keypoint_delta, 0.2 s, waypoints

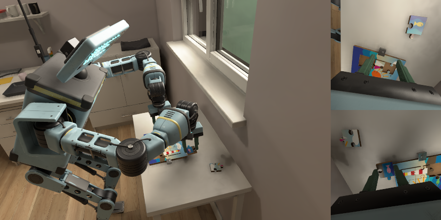R 51 693 741, 4 100 -3, -98 3 -21, 43. L -86 687 938, 0 100 -1, 96 0 29, 60. Base. Camera 743, -5 54 84, 100 9 0

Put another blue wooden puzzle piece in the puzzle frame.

R448497503490501499505499502 L513499555499500504501500496 B500500500
